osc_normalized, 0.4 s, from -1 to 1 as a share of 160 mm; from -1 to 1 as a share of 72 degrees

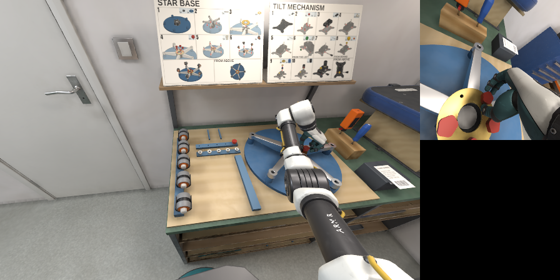R 521 -597 114, 0 1 -100, -43 -90 0, 29, tips 16 25 124, 24 69 125, 6 69 125, -10 42 56, -22 41 51. Base. Head -13 35. Camera 140 -24 607, 72 -18 -67, -22 -98 2

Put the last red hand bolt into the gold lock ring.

[0.098, 0.155, 0.175, 0.001, 0.001, 0.107, 0.33, 0.000, 0.000, 0.000, 0.000, 0.000, 0.000, 0.000, 0.006, 0.000, 0.001, -0.009, 0.032, 0.002, -0.010, 0.034, 0.000, 0.000, 0.000, 0.000, 0.000]
